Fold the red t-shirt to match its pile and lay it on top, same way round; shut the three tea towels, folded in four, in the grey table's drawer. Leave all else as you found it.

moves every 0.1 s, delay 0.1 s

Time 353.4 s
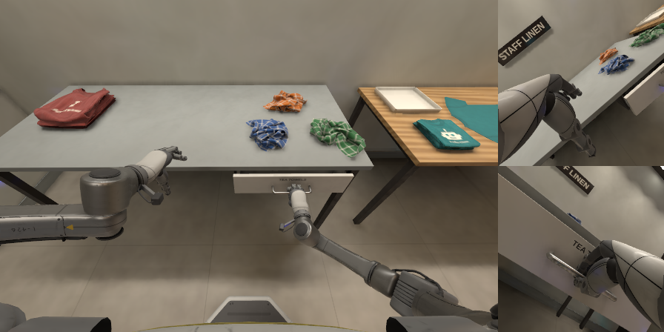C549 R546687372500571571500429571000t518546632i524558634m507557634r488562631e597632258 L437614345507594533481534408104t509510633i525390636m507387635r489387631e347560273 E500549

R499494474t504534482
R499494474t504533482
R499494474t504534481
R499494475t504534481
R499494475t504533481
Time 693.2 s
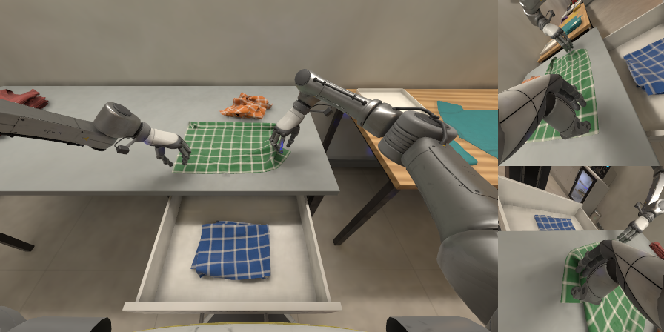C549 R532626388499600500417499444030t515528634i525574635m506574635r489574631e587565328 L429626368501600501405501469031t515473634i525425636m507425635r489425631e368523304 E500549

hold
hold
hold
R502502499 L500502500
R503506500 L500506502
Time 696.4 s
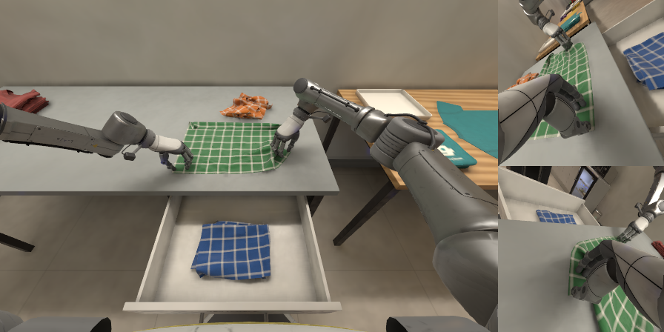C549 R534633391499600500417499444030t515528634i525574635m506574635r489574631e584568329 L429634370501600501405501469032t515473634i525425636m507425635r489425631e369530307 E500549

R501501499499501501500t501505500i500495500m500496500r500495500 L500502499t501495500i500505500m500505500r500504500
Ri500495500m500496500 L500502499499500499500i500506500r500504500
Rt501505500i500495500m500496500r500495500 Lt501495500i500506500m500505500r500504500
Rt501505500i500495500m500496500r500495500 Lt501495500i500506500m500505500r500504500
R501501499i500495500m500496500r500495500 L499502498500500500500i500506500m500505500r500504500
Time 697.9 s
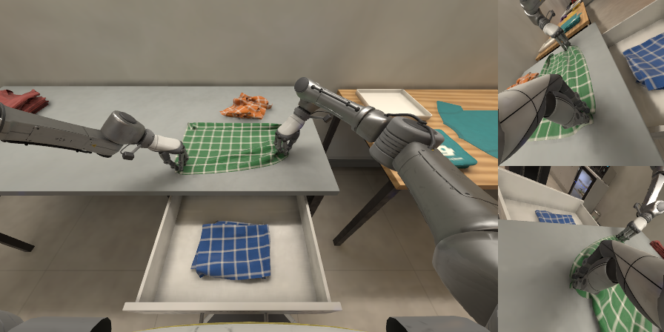C549 R534633391498600499416498445000t517542636i526555636m507555637r489552631e584568329 L428633370501600500405501469000t517459636i526444636m507444637r489447631e368530307 E500549

Rt502516494i497490496m499496497 Lt502480493i497513495m499508496
Rt503522492i496486495m499494496 Lt503477492i496515494
Rt503522492 Lt503478492
Rt503522492 Lt503478492
R501501498t502521492 Lt503478492
Rt502521492 Lt503478492
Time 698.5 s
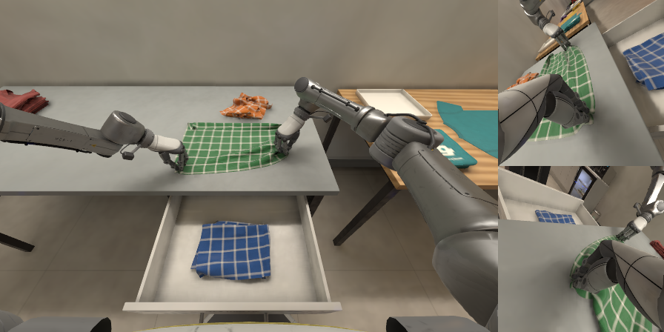C549 R534633391498600499416498445000t517543635i526554636m506554636r489552631e583568329 L428633370501600500405501469000t517459636i525444636m507444637r489448631e368530307 E500549

Rt502521492 Lt503478492
Rt502521492 Lt503478492
R501498498t502521492 L500500499t503478492
R500494498t502521492 L501496499t503478492
R500488498t502521492 L502489499t503478492
R499481497t502521492 L502481498t503478492
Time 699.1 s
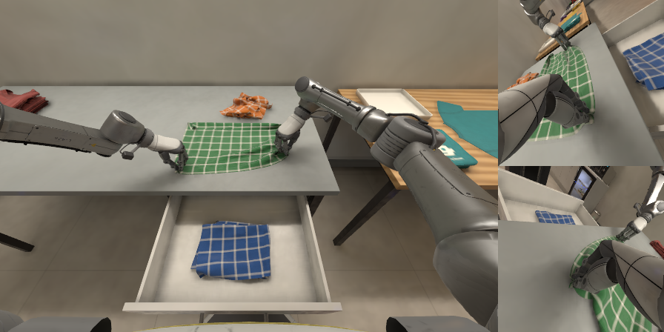C549 R534632390498600499416498445000t517543635i526554636m506554636r489552631e585567328 L429632370501600500405501469000t517459636i525444636m507444637r489448631e368528306 E500549

R500477496500499500500t502521492 L503477498t503478492
R500477496t502521492 L503477499t503478492
R499480498t502521492 L503480500t503478492
R499485498t502521492 L502485500t503478492
R500491498499500499500t502521492 L502491499t503478492
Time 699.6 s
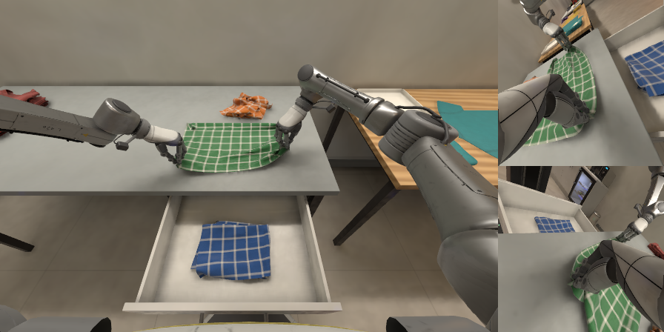C549 R533621390499600499417498444000t517543635i526554636m506554636r489552631e587563328 L430622370501600500405501469000t517459636i525444636m507444637r489448631e368521304 E500549

Rt502521492 Lt503478492
R500499499500500500500t502521492 Lt503478492
Rt502521492 L500499499t503478492
Rt502521492 Lt503478492
R501499498t502521492 Lt503478492
Rt502521492 Lt503478492
Rt502521492 Lt503478492
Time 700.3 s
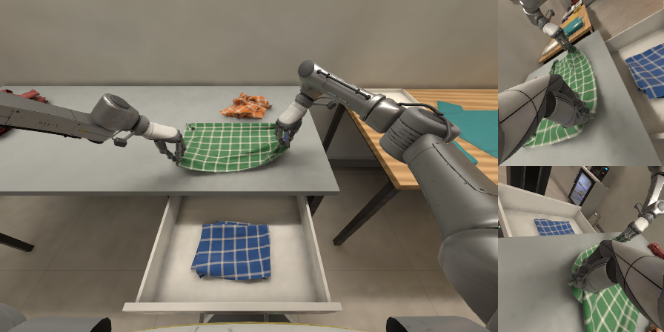C549 R533620390499600499417498444000t517543635i526554636m506554636r489552631e587563328 L430620370501600500405501469000t517459636i525444636m507445637r489448631e369520304 E500549

Rt502521492 Lt503478492
Rt502521492 Lt503478492
Rt502521492 Lt503478492
Rt502521492 Lt503478492
R501498498500501500500t502521492 L501498499t503478492
R502495497500504501500t502521492 L500495502501499499500t503478492
R504491495500508502500t502521492 L498490505501498498500t503478492
R506486493500512503500t502521492e522495492 L496485507502497498500t503478492
R506481491499515504500t502521492 L496481509502496497500t503478492
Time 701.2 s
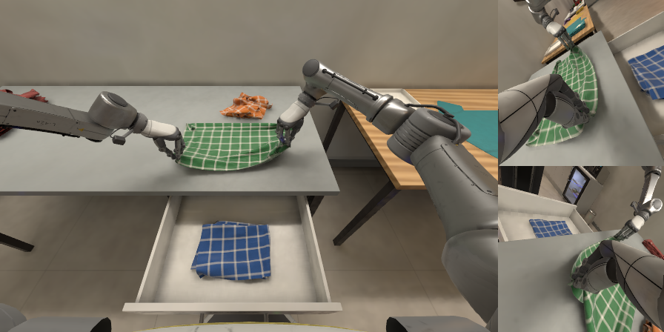C549 R534618388498600498413497451000t517543635i526554636m506554636r489552631e591562327 L429618371503600501406503467000t517459636i525444636m507445637r489448631e368520303 E500549

R507478491499517505500t502521492 L496478509502496496500t503478492
R506477491499517505500t502521492 L496477508502496496500t503478492
R506476491499517504500t502521492 L497477506502496497500t503478492
R506475491499516504500t502521492 L497476505501496497500t503478492
R506474490499516505500t502521492 L497474504501496496500t503478492
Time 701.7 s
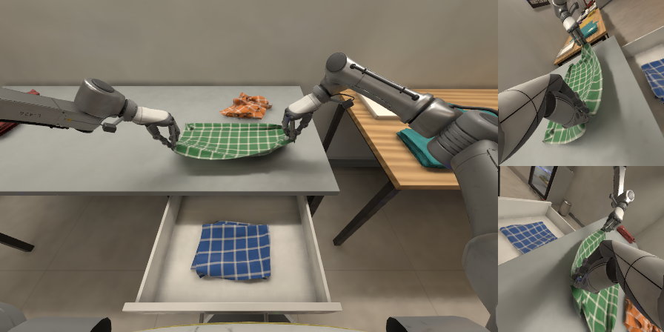C549 R537605384490599499402490483000t517543635i526554636m506554636r489552631e610558317 L427605376510599505409511460000t517459636i525444636m507445637r489448631e365517298 E500549

R505474490499517505500t502521492 L497473504502496496500t503478492
R505473491500517505500t502521492 L497472502502497497500t503478492
R504472490500516504500t502521492e521486483 L497472501502497497500t503478492
R504471490499515505500t502521492e519484484 L498471500502496496500t503478492
R503470490500514506500t502521492 L499471499502496495500t503478492
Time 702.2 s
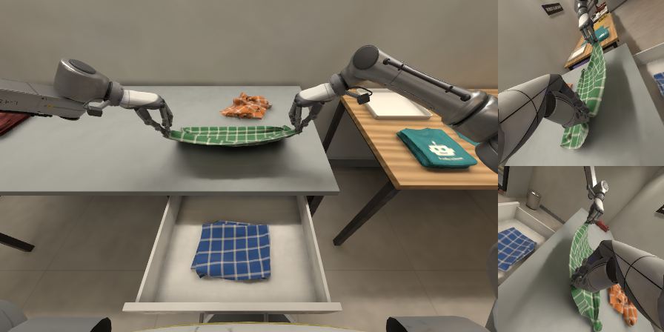C549 R539590380482598503402482513000t517543635i526554636m506554636r489552631e623551307 L426590378516598509413519454000t517459636i525444636m507445637r489448631e362512292 E500549

R503469490501512507500t502521492 L498469497503496495500t503478492
R504467490502510507500t502521492 L498467496504496494500t503478492
R504466489503509507500t502521492 L499466495505496493500t503478492
R504465489504509508500t502521492 L499464494505496493500t503478492
R503464490504509508500t502521492 L499463492505496493500t503478492
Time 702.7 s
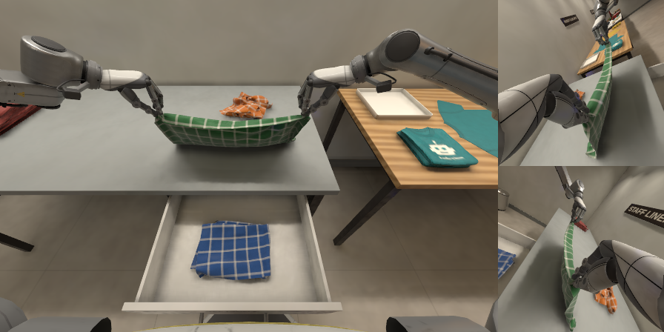C549 R540574376473596510409471529000t517543635i526554636m506554636r489552631e630545299 L425575377525595517419530450000t517459636i525444636m507445637r489448631e358510284 E500549

R503462490503509508500t502521492e511484483 L499462491505496493500t503478492
R503460489503509508500t502521492e510482483 L499461489504496493500t503478492
R503459489503509508500t502521492e509482483 L499459488504497493500t503478492
R503458489503509508500t502521492 L499457487505496493500t503478492
R502457489504509508500t502521492 L500457486505496493500t503478492
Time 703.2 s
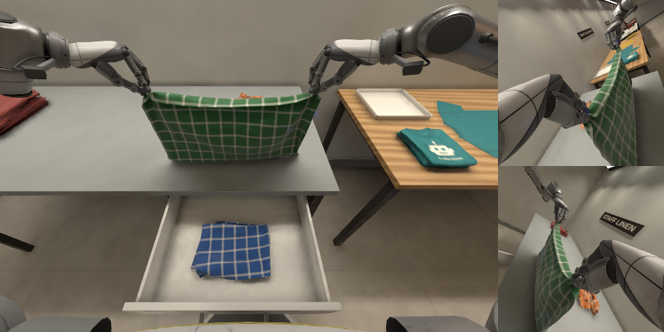C549 R541551371461589523421455543000t517543635i526554636m506554635r489552631e638534286 L425552373536589528428546447000t517459636i525444636m507445636r489448631e352508269 E500549

R502456489504509508500t502521492 L500455485504496493500t503478492
R502458490503508507500t502521492 L500457485504497494500t503478492
R501465492502506506500t502521492 L500465487504498495500t503478492
R500476494502504504500t502521492 L500476490502498496500t503478492
R500488497t502521492 L500488495501499498500t503478492
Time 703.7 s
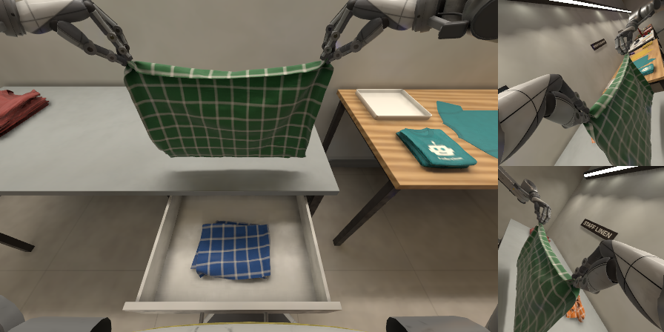C549 R541532367455583533433445550000t517543635i526554636m506554635r489552631e640527279 L425533367543583536436556447000t517459636i525444636m507445636r489448631e349508259 E500549

R501496499501501501500t502521492 Lt503478492
Rt502521492 Lt503478492
Rt502521492 Lt503478492
R500499498t502521492 Lt503478492
Rt502521492 Lt503478492
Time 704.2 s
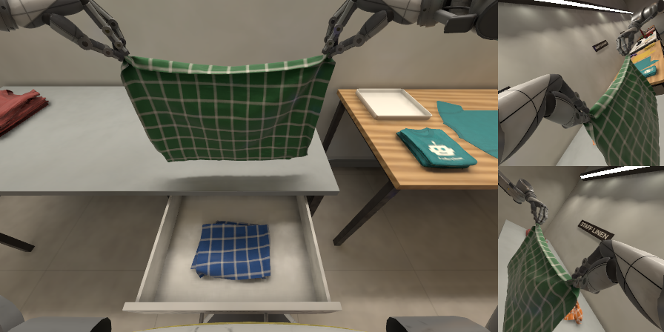C549 R541531367455583534434444550000t517543635i526554636m506554635r489552631e640527278 L425532366543583536437556447000t517459636i525444636m507445636r489448631e349508258 E500549

Rt502521492 Lt503478492
Rt502521492 Lt503478492
Rt502521492 Lt503478492
Rt502521492 Lt503478492
Rt502521492 Lt503478492
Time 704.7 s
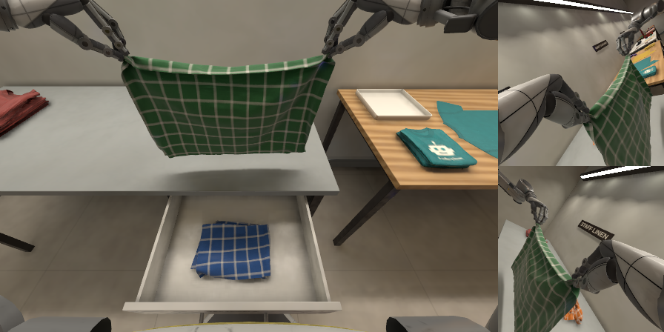C549 R541531367455583534434444550000t517543635i526554636m506554635r489552631e640527278 L425532366543583536437556447000t517459636i525444636m507445636r489448631e349508258 E500549

Rt502521492 Lt503478492
Rt502521492 Lt503478492
Rt502521492 Lt503478492
Rt502521492 Lt503478492
Rt502521492 Lt503478492
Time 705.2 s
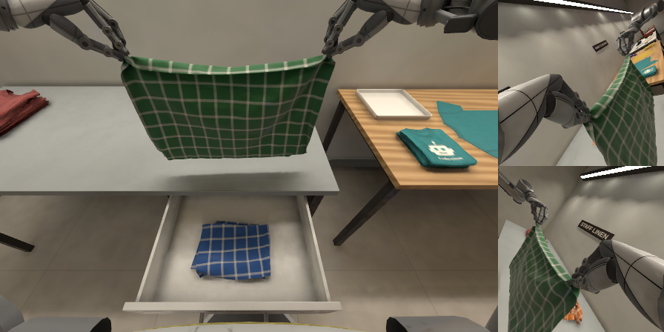C549 R541531367455583534434444550000t517543635i526554636m506554635r489552631e640527278 L425532366543583536437556447000t517459636i525444636m507445636r489448631e349508258 E500549

Rt502521492 Lt503478492
Rt502521492 Lt503478492
Rt502521492 Lt503478492
Rt502521492 Lt503478492
Rt502521492 Lt503478492
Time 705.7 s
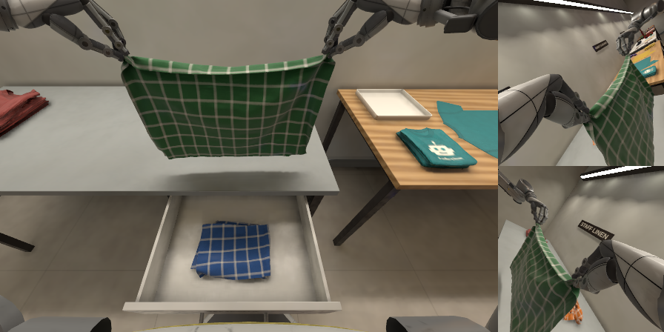C549 R541531367455583534434444550000t517543635i526554636m506554635r489552631e640527278 L425532366543583536437556447000t517459636i525444636m507445636r489448631e349508258 E500549

Rt502521492 Lt503478492
Rt502521492 Lt503478492
Rt502521492 Lt503478492
Rt502521492 Lt503478492
Rt502521492 Lt503478492
Rt502521492 Lt503478492
Rt502521492 Lt503478492
Rt502521492 Lt503478492
Rt502521492 Lt503478492
Rt502521492 Lt503478492
Rt502521492 Lt503478492
Rt502521492 Lt503478492
Rt502521492 Lt503478492
Rt502521492 Lt503478492
Rt502521492 Lt503478492
Rt502521492 Lt503478492
Rt502521492 Lt503478492
Rt502521492 Lt503478492
Rt502521492 Lt503478492
R500500498t502521492 Lt503478492
R501506498t502521492 L500505498t503478492
R502514498t502521492e501502498 L499513498t503478492
R502522498t502521492e502505497 L499522498t503478492
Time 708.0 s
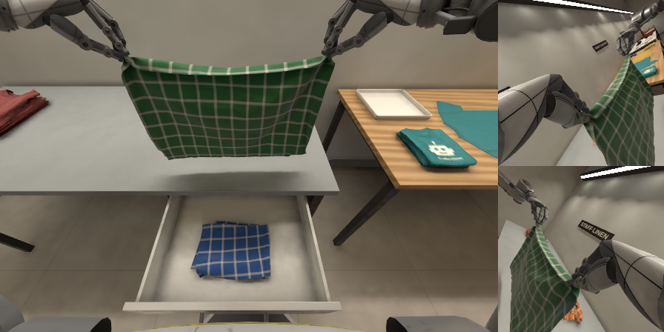C549 R541533367455583534434444550000t517543635i526554636m506554635r489552631e641527277 L425534366543583536437556447000t517459636i525444636m507445636r489448631e349509258 E500549

R502527498t502521492e503506496 L498528498t503478492
R502528498t502521492e502508498 L499529498t503478492
R501528500t502521492 L499526500500499500500t503478492
R500526505499501500500t502521492 L500524505t503478492
R500524510499502499500t502521492 L500523510500499501500t503478492
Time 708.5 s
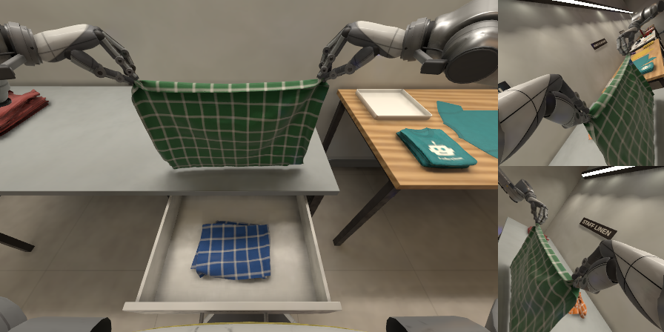C549 R542547367455583534434444550000t517543635i526554636m506554635r489552631e642532276 L424548367543583536437556446000t517459636i525444636m507445636r489448631e348513260 E500549

R500522517t502521492 L500523517500498501500t503478492
R499522521t502521492 L500521521500498501500t503478492
R499521524500502500500t502521492 L500520524t503478492
R500520526t502521492 L499520526500498501500t503478492
R500520527500502499500t502521492 L499519527t503478492
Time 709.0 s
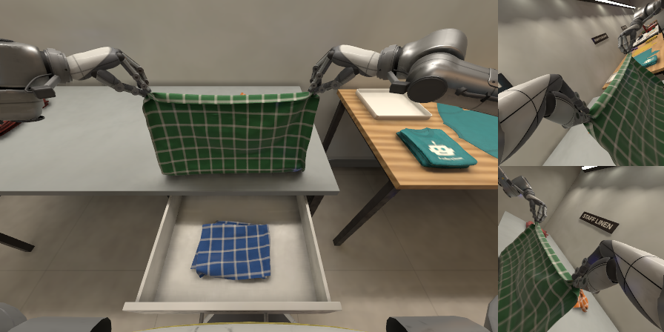C549 R541560378457584534435445552000t517543635i526554636m506554635r489552631e639540285 L424560377542583536437555445000t517459636i525444636m507445636r489448631e350517271 E500549

R499519526t502521492 L499519526500498500500t503478492
R499519524500502499500t502521492 L499519525500498500500t503478492
R500519523t502521492 L499519523500498501500t503478492e508510525
R500519522500502500500t502521492 L500518522500498501500t503478492
R500519522500502500500t502521492 L500518522500498501500t503478492
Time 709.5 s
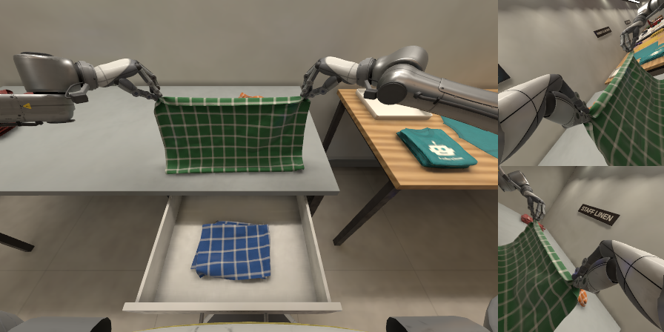C549 R541570390458584534435446554000t517544635i526554636m506554635r489552631e635546292 L423570390540584537439554443000t517459636i525444636m507445636r489448631e353521281 E500549

R500519522500502499500t502521492 L500519522500498501500t503478492
R499518522t502521492 L500518522t503478492
R499518522500502499500t502520492 L499519522500498501500t503478492
R499519522t502520492 L499518523t503478492
R500518523500502499500t502520492 L500517523500498501500t503478492
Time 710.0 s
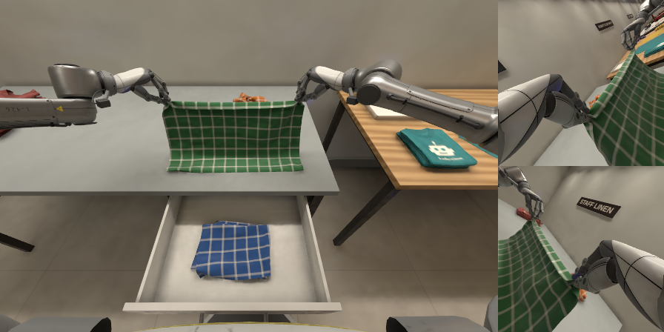C549 R541582404460585534436447556000t517544635i526554636m506554635r489552631e627554302 L423582404538585537440553440000t517459636i525444636m507445636r489448631e358530294 E500549

R500518523500502499500t502520492 L500517523500498501500t503478492
R500518523500502499500t502520492e483508516 L499518523500498501500t503478492
R500517523500502499500t502520492 L499517523500497501500t503478492
R499516523500503499500t502521492 L499517523500497501500t503478492
R499516523500504499500t502521492 L500517523500496501500t503478492
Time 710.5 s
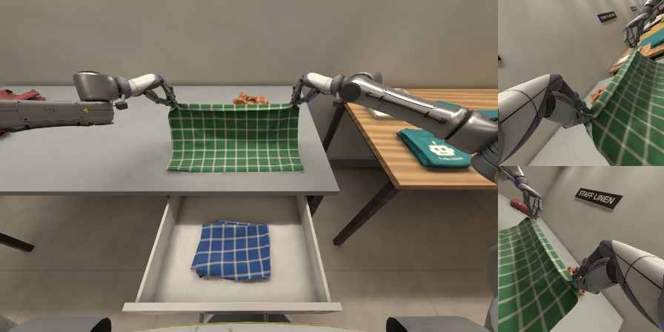C549 R540592417462586534437449559000t517543635i526554636m506554635r489552631e618559310 L423592417536586537441552438000t517459636i525444636m507445636r489448631e366537305 E500549

R500517523500504499500t502520492 L500517523500496501500t503478492
R500517524500504499500t502520492 L500516524500496501500t503478492
R499516524500504499500t502520492 L500515524500496501500t503478492
R499515523500504499500t502520492 L500515523500496501500t503478492
R500512518500504499500t502520492 L500512518500497501500t503478492
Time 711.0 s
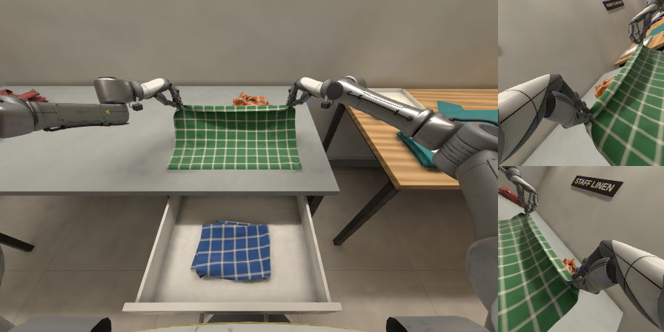C549 R540600429465587535440450563000t517544635i526554636m506554635r489552631e609564316 L422601429533586538444550434000t517459636i525444636m507445636r489448631e374543313 E500549

R500508513t502520492 L500508513500497501500t503478492
R500503506t502520492 L500503506t503478492
Rt502520492 Lt503478492
Rt502520492 Lt503478492
Rt502520492 Lt503478492
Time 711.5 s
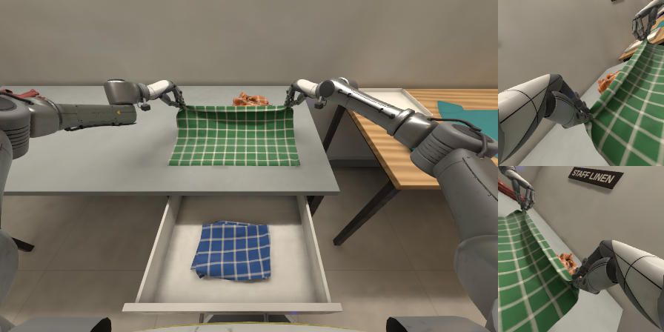C549 R540605436467587536442451565000t517544635i526554636m506554635r489552631e603566320 L422605435531587539446550432000t517459636i525444636m507445636r489448631e379547317 E500549

R500499498500501500500t502520492 Lt503478492
Rt502520492 Lt503478492
Rt502520492 Lt503478492
Rt502520492 Lt503478492
Rt502520492 Lt503478492
Rt502520492 Lt503478492
Rt502520492 Lt503478491
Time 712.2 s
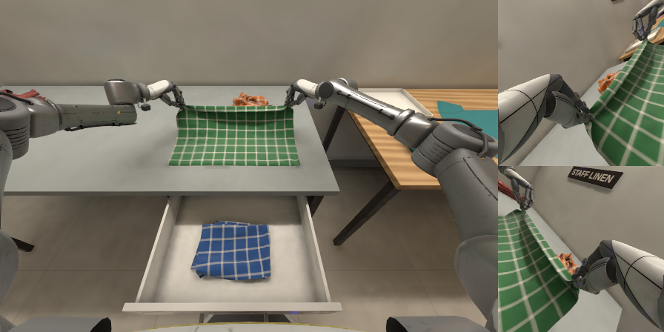C549 R540605436467587536442451565000t517543635i526554636m506554635r489552631e603566320 L422605436531587539446550432000t517459636i525444636m507445636r489448631e379547317 E500549

Rt502520492 Lt503478491
Rt502520492 Lt503478492
Rt502520492 Lt503477492
Rt502520492 Lt503477492
Rt502520492 Lt503477492
Rt502520492 Lt503477492
Rt502520492 Lt503478492
Rt502520492 Lt503478491
R501496495t502520492 L500496496500501500500t503478491
R501491489500499500500t502520492 L500491490t503478492
R501484482501498500500t502520492e513492494 L501485481500502499500t503477492
R501477474501497501500t502520492e520488489 L501478473501503499500t503477492
R501473469501496501500t502520492e523486486 L501474469501503499500t503477492
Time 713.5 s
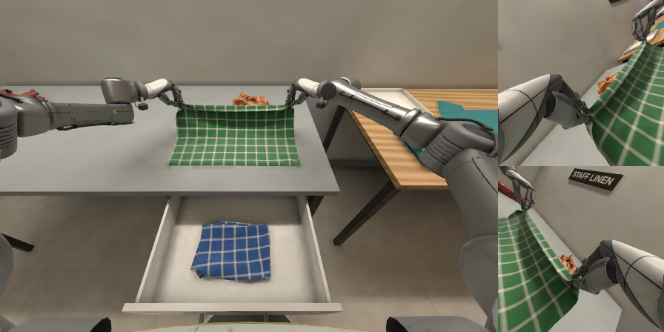C549 R540601431467587537441450564000t517543635i526554636m506554635r489552631e610562316 L422601430532587538445550433000t517459635i525444636m506445636r489448631e373542312 E500549

R501473467501496501500t502520492 L501473468501504499500t503478492
R501473468500496501500t502521492 L501473468501504499500t503478492
R501474469500496501500t502521492 L501473469500504499500t503478492
R501473469500496502500t502520492 L501473469500504499500t503477492
R501472468500496502500t502520492 L501473469500504499500t503478492
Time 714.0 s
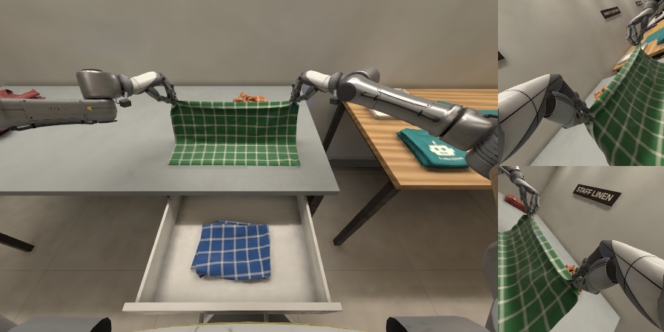C549 R541587415463586536438449559000t517543635i526554636m506554635r489552631e622555307 L423587415535585538442552438000t517459636i525444636m506445636r489448631e362532300 E500549

R501472468500496501500t502521492 L501473468501504499500t503478492e490478481
R501473468500497501500t502521492 L501473468501504499500t503478492e491479481
R501473469500497501500t502521492 L501473469500503499500t503478492
R501473469501497501500t502521492 L501473469500503499500t503478492
R501472469t502521492 L501473469t503478492
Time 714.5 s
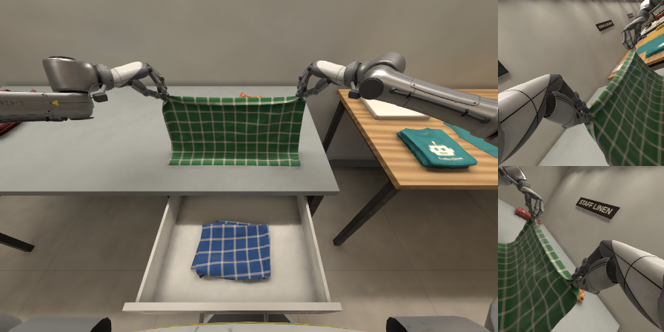C549 R541573399460585535436447555000t517543635i526554636m506554635r489552631e631547297 L423573399538584538439554442000t517459636i525444636m506445636r489448631e355522286 E500549

R501473469500498501500t502521492 L501473469500503499500t503478492
R500472469500497502500t502521492 L501473469500503499500t503478492
R500473469500497501500t502521492 L501472470500503499500t503478492
R501472469500497501500t502521492e509482483 L501472470500503499500t503478492
R501473469500497501500t502521492e509480481 L501473469500503499500t503478492
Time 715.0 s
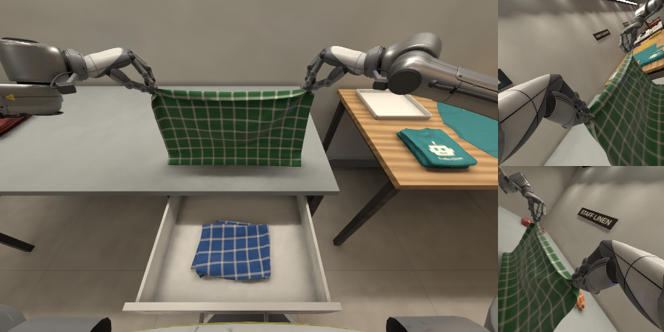C549 R541559384457584534434445552000t517543635i526554636m506554635r489552631e638539286 L423559383541583537437555445000t517459636i525444636m506445636r489448631e351514272 E500549

R501472469t502520492 L502473469500502499500t503478492
R501472469500498501500t502520492 L502473469500502499500t503478492
R501472469500497500500t502521492 L501472469500503500500t503478492
R501473469t502521492 L501473469499503501500t503478492
R501473469499497499500t502521492 L501473468499503501500t503478492
